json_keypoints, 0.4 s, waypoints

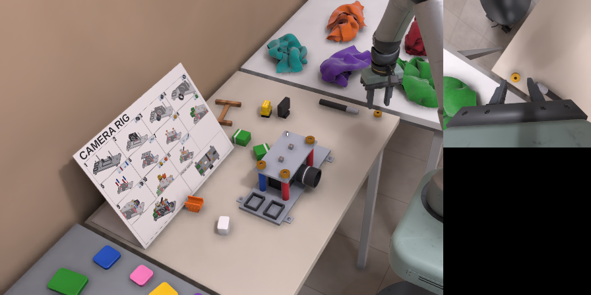R 352 -300 56, 0 0 -100, 73 69 0, 43. Base. Camera -24 941 1063, 47 -57 -68, -83 -55 -10
{"arm": {"points": [352.3, -300.9, 176.2, 329.5, -321.8, 56.1, 375.1, -278.7, 56.3]}, "base": [0.0, 0.0, 0.000]}

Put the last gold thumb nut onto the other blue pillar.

{"arm": {"points": [351.3, -304.8, 133.7, 329.3, -326.8, 13.6, 373.4, -282.1, 13.8]}}
